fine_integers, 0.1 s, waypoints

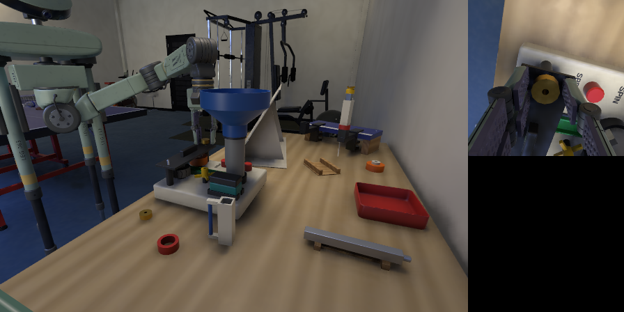R 720 257 124, 0 0 -100, 83 56 0, 34. Base. Camera 1266 -189 313, -65 68 -34, 72 69 0
71973,25691,12443,14656,27758,32,3423,0,0,0

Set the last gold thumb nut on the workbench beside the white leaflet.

71982,25668,12361,22065,22320,16,3558,4,3,1
